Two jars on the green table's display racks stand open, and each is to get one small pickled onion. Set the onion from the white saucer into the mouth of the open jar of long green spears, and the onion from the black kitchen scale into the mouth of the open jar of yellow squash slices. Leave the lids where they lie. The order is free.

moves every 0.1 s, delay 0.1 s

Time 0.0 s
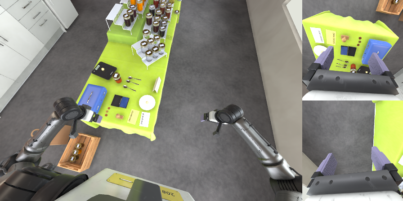C569 R594662283500600500403500524094e629611209 L413643284500600500403500523094e361621226 E514569

hold
E509491
E529470
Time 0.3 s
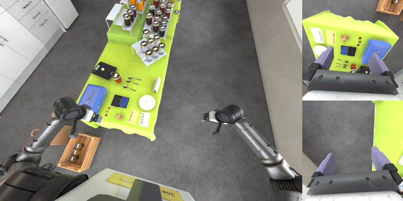C568 R594662283500600500403500524094e629611209 L413643284500600500403500523094e361621226 E514569

E548450
E553445
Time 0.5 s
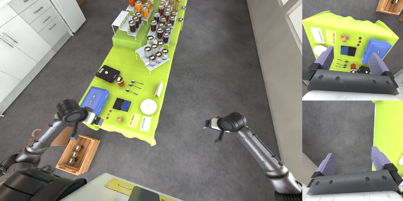C565 R597663275500600500405500530094e627612200 L416644288500600500404500530094e360622233 E517565

E539460
hold
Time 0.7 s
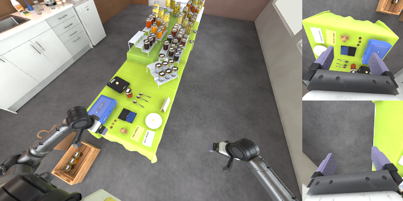C558 R600665261500600500409500541094e621613182 L423645295500600500409500541094e361624247 E524558

hold
hold
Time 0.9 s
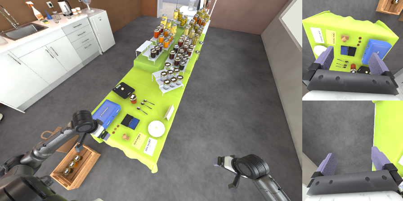C555 R601665256500600500411500545094e619614176 L425646297500600500411500545094e361624252 E527555

hold
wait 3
B506500500
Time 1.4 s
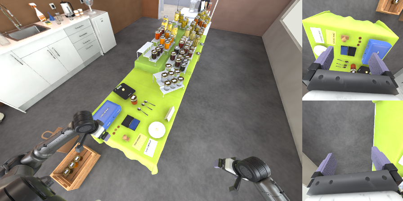C555 R602665255500600500411500545094e618614175 L426646297500600500411500545094e361624253 E527555

B515500500
B526501500
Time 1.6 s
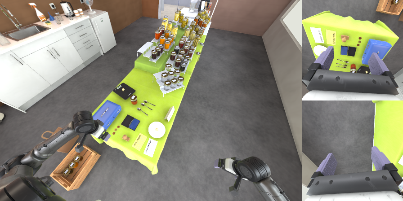C555 R601665255500600500411500545094e618614176 L425646297500600500411500545094e361624253 E527555

B537501500
B546500499
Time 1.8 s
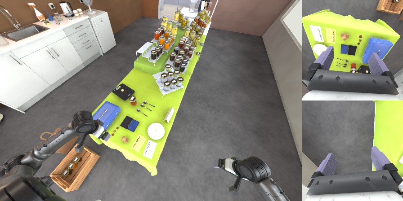C555 R602665255500600500411500545094e618614176 L425646297500600500411500545094e361624253 E527555

B553501499
B559501500
